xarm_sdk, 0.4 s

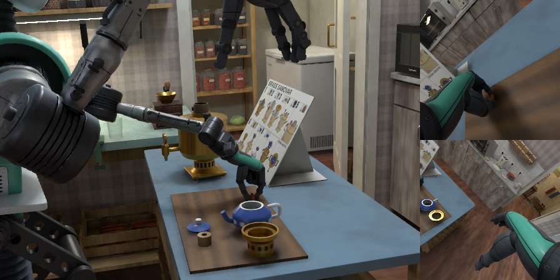R 366 -470 467, 1 0 -100, 100 1 1, 96, tips 15 -12 123, 21 106 124, 4 106 125, -13 107 122, -28 104 102. L 627 44 24, 0 1 -100, -99 16 0, 5, tips 15 -34 124, 16 -61 125, 7 -45 63, -10 -43 56, -22 -42 51. Base. Camera -4 -1128 546, 39 88 -26, 91 -41 -5
right.set_servo_cartesian([366.1, -470.2, 467.4, 179.7, -0.1, 90.5])
right.set_gripper_position(850)
right.move_thumb(14.9, -12.0, 123.1)
right.move_index(21.1, 105.6, 124.2)
right.move_middle(3.9, 106.3, 125.3)
right.move_ring(-12.6, 106.7, 121.6)
right.move_little(-28.2, 104.3, 102.2)
left.set_servo_cartesian([626.7, 43.9, 24.0, -180.0, 0.3, -99.3])
left.set_gripper_position(40)
left.move_thumb(15.1, -33.5, 123.7)
left.move_index(15.5, -60.9, 124.8)
left.move_middle(6.6, -45.2, 62.7)
left.move_ring(-10.4, -42.9, 56.0)
left.move_little(-21.9, -41.5, 51.3)
base.move(0.0, 0.0, 0.0)

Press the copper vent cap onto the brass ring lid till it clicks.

right.set_servo_cartesian([366.0, -470.1, 467.5, 179.7, -0.1, 90.5])
left.set_servo_cartesian([622.6, 65.9, 73.2, -179.9, 0.2, -96.1])
left.set_gripper_position(0)
left.move_thumb(15.4, -40.3, 121.6)
left.move_index(16.3, -53.8, 122.7)
left.move_middle(6.6, -44.8, 63.0)
left.move_ring(-10.2, -42.8, 56.0)
left.move_little(-21.5, -41.5, 51.3)
base.move(0.0, 0.1, 0.0)
